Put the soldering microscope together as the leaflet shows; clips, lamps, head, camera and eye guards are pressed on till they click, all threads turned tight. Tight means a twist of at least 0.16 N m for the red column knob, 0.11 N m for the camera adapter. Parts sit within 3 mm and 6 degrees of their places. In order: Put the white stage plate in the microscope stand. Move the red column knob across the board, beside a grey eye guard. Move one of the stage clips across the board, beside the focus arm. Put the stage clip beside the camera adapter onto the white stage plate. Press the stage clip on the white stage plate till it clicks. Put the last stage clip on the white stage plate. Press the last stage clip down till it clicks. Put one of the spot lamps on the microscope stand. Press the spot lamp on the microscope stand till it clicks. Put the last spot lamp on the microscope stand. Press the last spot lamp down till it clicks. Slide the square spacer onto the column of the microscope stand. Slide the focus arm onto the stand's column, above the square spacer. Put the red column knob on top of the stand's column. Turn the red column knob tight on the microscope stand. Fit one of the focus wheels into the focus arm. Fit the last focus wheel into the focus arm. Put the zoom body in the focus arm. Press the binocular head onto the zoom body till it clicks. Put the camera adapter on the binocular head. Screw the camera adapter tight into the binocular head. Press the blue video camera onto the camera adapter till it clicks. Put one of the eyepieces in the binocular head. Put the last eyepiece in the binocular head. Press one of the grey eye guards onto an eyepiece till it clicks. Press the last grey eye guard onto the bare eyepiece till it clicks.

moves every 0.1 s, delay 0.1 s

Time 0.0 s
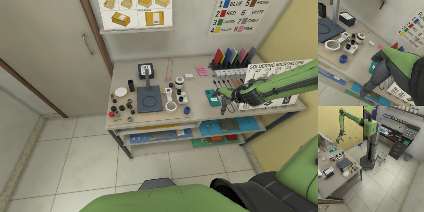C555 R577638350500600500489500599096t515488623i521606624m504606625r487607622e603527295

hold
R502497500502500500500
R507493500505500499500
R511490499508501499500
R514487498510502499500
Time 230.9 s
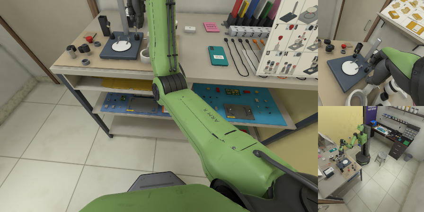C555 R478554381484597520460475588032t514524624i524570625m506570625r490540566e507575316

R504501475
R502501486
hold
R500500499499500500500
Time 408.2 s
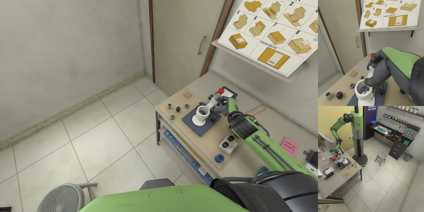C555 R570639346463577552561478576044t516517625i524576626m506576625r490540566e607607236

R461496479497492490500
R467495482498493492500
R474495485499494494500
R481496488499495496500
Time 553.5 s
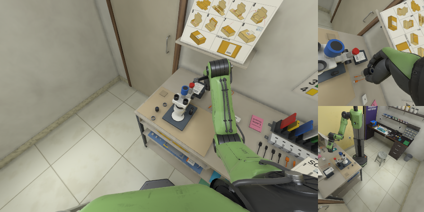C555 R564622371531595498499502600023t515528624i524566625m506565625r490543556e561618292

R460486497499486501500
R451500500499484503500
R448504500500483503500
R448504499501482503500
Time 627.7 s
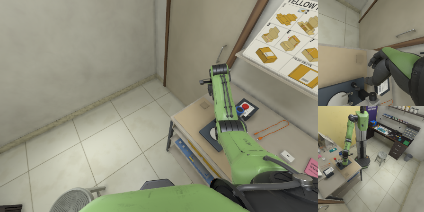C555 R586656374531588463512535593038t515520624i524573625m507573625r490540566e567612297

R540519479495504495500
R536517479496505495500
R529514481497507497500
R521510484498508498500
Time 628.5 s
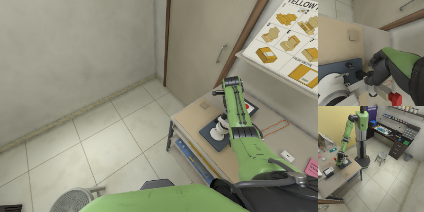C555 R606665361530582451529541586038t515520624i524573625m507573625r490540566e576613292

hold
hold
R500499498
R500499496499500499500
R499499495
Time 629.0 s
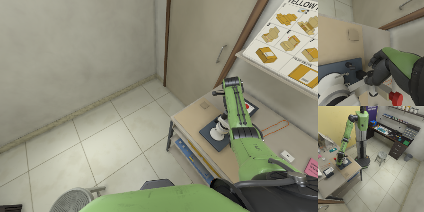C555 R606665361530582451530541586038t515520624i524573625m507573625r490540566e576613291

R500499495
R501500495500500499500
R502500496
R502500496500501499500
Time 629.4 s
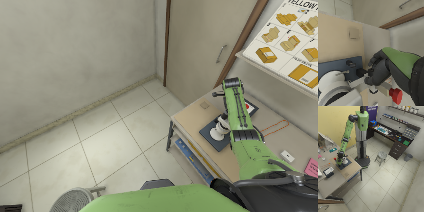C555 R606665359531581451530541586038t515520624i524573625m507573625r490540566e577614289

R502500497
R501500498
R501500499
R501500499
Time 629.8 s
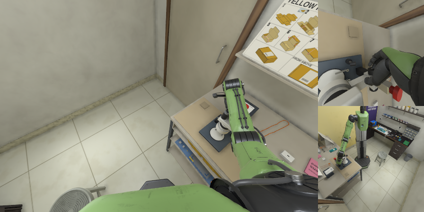C555 R607665357531581451531540586038t515520624i524573625m507573625r490540566e577614288

R501500498499500500500
hold
R500500499500500500500m499500501
hold
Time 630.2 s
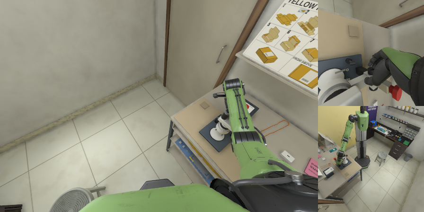C555 R607665357531581450531541586038t515520624i524573625m507574625r490540566e578614288

hold
hold
R500501501500499500500m500499500
R498501503500497500500
R495500506500494500500
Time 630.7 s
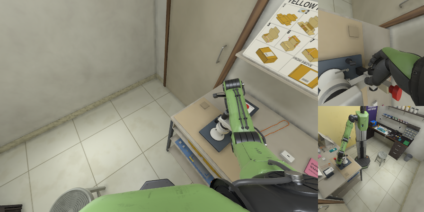C555 R607665357532581451530541586038t515520624i524573625m506573625r490540566e578614288

R491499511500493501500
R486497520501494503500
R482496528502496505500
R479494532503499506500
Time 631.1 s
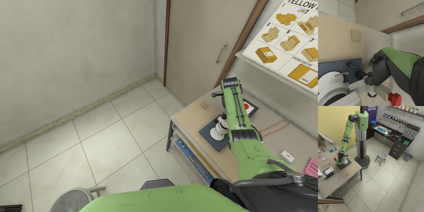C555 R602665364534582455521541589038t515520624i524573625m506573625r490540566e573612294

R478492532503503507500
R479491528503504507500
R482491523503503506500
R485493517502502504500
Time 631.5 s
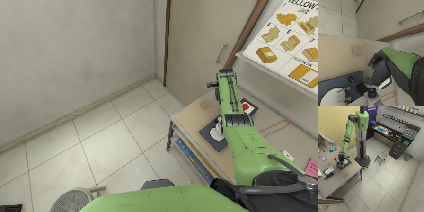C555 R594662375525587457520539590038t515520624i524573625m506573625r490540566e568606303

R489494512501502503500
R494497506
hold
hold
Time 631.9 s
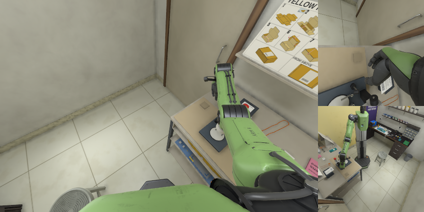C555 R589660381520588457520539590038t515520624i524573625m506573625r490540566e565601308

hold
hold
hold
R499500500500500500500
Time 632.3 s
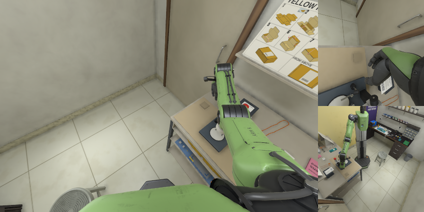C555 R589660381520588458520539590038t515520624i524573625m506573625r490540566e565601308

hold
R500500500
hold
hold
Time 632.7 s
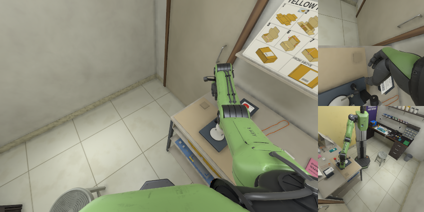C555 R589660381520588458520539590038t515520624i524573625m506573625r490540566e565601308

done
